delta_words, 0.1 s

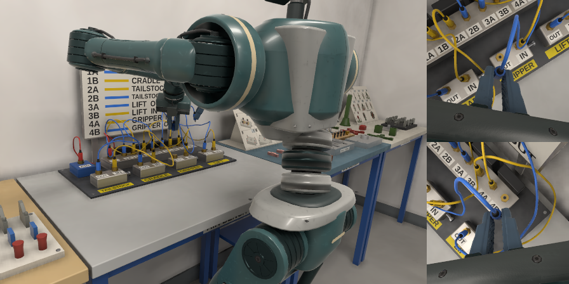R -57 236 1322, -44 90 -6, -21 -4 98, 12. L -127 235 1090, -5 88 47, 100 5 0, 13. Base. Camera 408, 1 25 97, 100 -6 0

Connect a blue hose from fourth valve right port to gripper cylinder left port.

R left 20 down 28 away 6 tipnear 3 cw 2 tipleft 6 close 12 L right 2 down 29 away 21 tipaway 6 ccw 3 tipright 2 close 13 B500500500
